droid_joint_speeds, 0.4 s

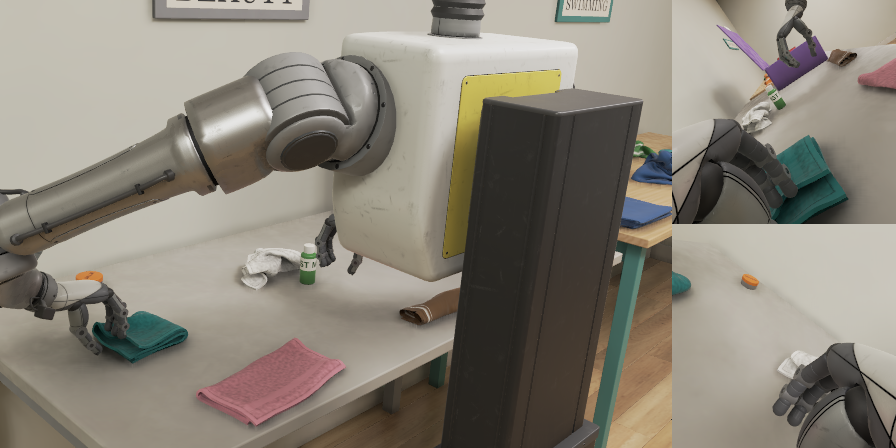R joints 2 57 -38 134 18 -59 50, 469 -256 108, 2 11 -99, 97 24 5, 44, tips 14 21 134, 25 81 135, 6 81 135, -11 81 132. L joints 40 53 -58 84 126 -47 -78, 580 204 36, -1 -35 -94, -13 93 -34, 31, tips 15 -28 135, 25 -74 135, 6 -75 135, -12 -75 131. Torso joints 827. Base. Camera -531 801 667, 66 -69 -31, -70 -71 7

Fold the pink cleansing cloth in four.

[0.00, 0.00, 0.00, 0.00, 0.00, 0.00, 0.00, 0.57, 0.000, 0.000, 0.000, 0.000, 0.000, 0.000, 0.000, 0.000, 0.000, 0.000, 0.000, 0.000, 0.07, 0.10, -0.10, 0.14, -0.12, 0.06, 0.18, 0.67, 0.001, 0.004, 0.000, 0.000, -0.002, 0.000, 0.000, -0.002, 0.000, 0.000, -0.002, 0.000, 0.000, 0.000, 0.000, 0.000]
